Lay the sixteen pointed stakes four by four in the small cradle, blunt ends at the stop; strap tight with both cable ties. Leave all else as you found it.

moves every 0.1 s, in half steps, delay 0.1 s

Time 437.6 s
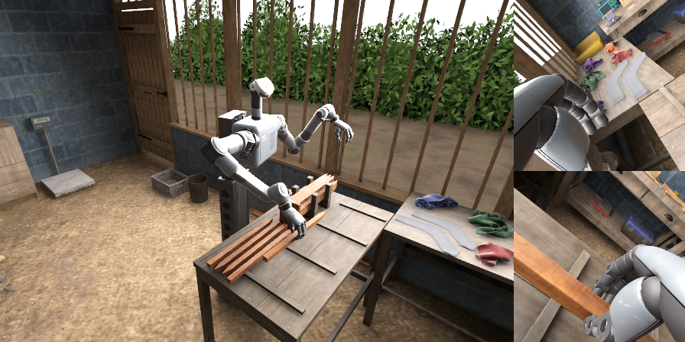C526 R552717529499600500575501434019t517531623i525566624m506566624r486566621e458617537 L641661690516598488422520560032t517477623i526429625m506429624r485428621e568690735

R585480579
R586480580e588524477
R583478580e599516485
R582478582e602516491
R577478586e602516499
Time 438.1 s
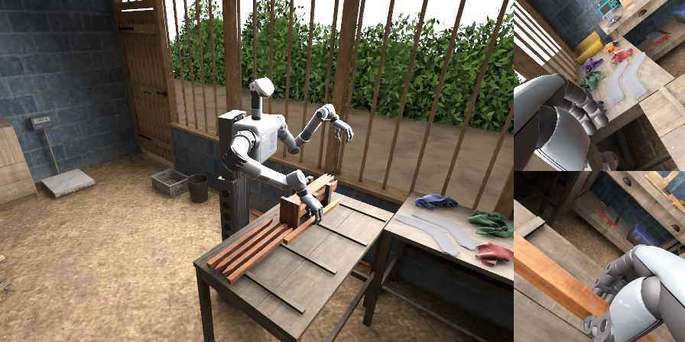C526 R575712551499600500575501434019t517531623i525566624m506566624r486566621e480624530 L641661690516598488422520560032t517477623i526429625m506429624r485428621e568690735

R571476588e598514505
R563474593499500497500e595510513
R557474598e597514524
R552472602e595508530
R552472602e596506540
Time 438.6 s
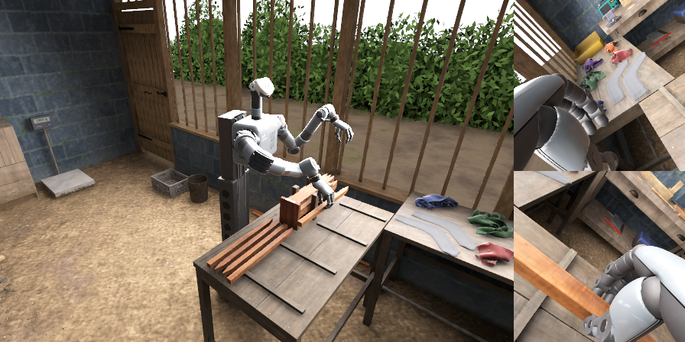C526 R593706577500600500575500434019t517531623i525566624m506566624r486566621e508628533 L641661690516598488422520560032t517477623i526429625m506429624r485428621e568690735

R549472603e593504548
R548472604e590504556
R538474605501498498500e581500559
R518478609
R494486609500496500500
